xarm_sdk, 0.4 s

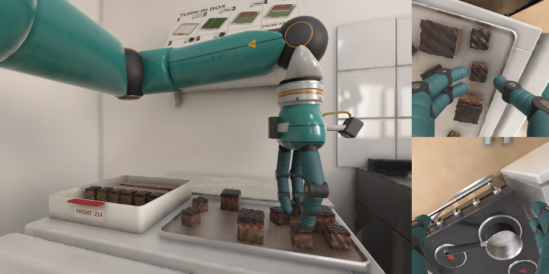R 389 -204 1168, 0 0 -100, 0 100 0, 126, tips 0 -75 146, 12 74 147, -12 74 147. L 458 178 904, 0 -1 -100, -76 -65 1, 33, tips 0 25 145, 12 -25 147, -12 -24 146. Base. Head 46 0. Camera 161 65 1007, 70 72 0, 72 -70 0
right.set_servo_cartesian([389.2, -204.4, 1168.5, 179.8, 0.2, 179.8])
right.set_gripper_position(850)
right.move_thumb(0.0, -74.9, 145.6)
right.move_index(11.5, 73.6, 146.7)
right.move_middle(-11.5, 73.6, 146.7)
left.set_servo_cartesian([457.7, 178.3, 903.5, 179.6, -0.4, -49.8])
left.set_gripper_position(221)
left.move_thumb(0.0, 25.5, 145.4)
left.move_index(11.5, -24.6, 146.6)
left.move_middle(-11.5, -24.1, 146.2)
base.move(0.0, 0.0, 0.0)
head.move(45.9, 0.0)

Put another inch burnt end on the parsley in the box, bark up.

right.set_servo_cartesian([389.3, -204.3, 1168.6, 179.8, 0.2, 179.8])
left.set_servo_cartesian([458.8, 177.8, 882.8, 179.7, -0.4, -50.3])
left.set_gripper_position(222)
left.move_thumb(0.0, 25.9, 144.8)
left.move_index(11.5, -24.7, 146.5)
left.move_middle(-11.5, -24.2, 146.2)
head.move(45.9, 0.1)
